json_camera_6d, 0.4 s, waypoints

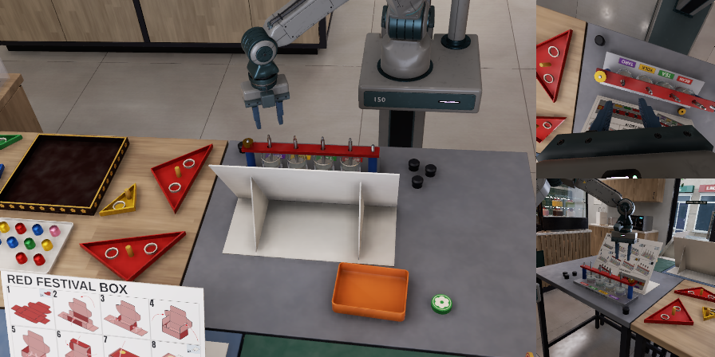R 3 -147 1590, 10 71 70, 98 -21 7, 46. Base. Camera 1202, -10 -71 -69
{"arm": {"position": [0.003, -0.147, 1.590], "rotation": [-0.195, -0.675, 0.712, 0.975, -0.211, 0.068], "gripper": 0.046}, "base": [0.000, 0.000, 0.000]}

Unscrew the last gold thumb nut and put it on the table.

{"arm": {"position": [-0.054, -0.133, 1.639], "rotation": [0.385, -0.673, 0.632, 0.918, 0.205, -0.340], "gripper": 0.046}, "base": [0.000, 0.000, 0.000]}
